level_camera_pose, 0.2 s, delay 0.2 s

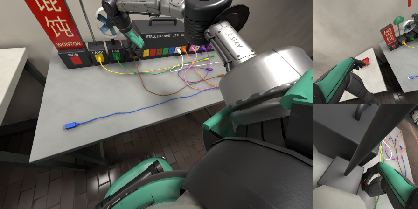R -88 333 544, -23 97 2, 95 22 21, 5, tips 13 37 124, 24 57 126, 7 57 126, -10 43 56, -22 42 51. L -396 -53 43, 0 100 0, 56 0 -83, 96, tips 15 12 123, 21 -106 124, 4 -106 125, -13 -107 122, -28 -104 102. Base. Head -34 46. Camera 388, 10 82 56, 99 -12 0
R478583386477597502595522521005t500500500i500500500m500500500r500500500l500500500 L401487261500600500556500417096t500500500i500500500m500500500r500500500l500500500 B500500500 E500500

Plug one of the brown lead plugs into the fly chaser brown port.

R479583385476597503595523521000t501506499i499496499m499496499 L400487262500600500556500417096 B501500501
